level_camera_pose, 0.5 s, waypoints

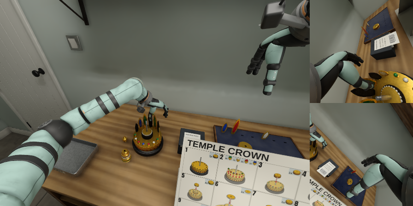R 227 137 270, 0 100 0, 26 0 97, 81, tips 13 -10 103, 18 89 104, 3 90 105. L 6 429 474, 0 100 0, -92 0 -39, 61, tips 12 -3 105, 20 -77 106, 5 -75 105. Base. Head 15 31. Camera 598, -1 59 81, 100 2 0
R557534318500600500526500597081t500500500i500500500m500500500 L501607368500600500408500461061t500500500i500500500m500500500 B500500500 E500500

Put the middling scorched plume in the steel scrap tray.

L501611368500600500408500461024t500480500i500518500m500517500
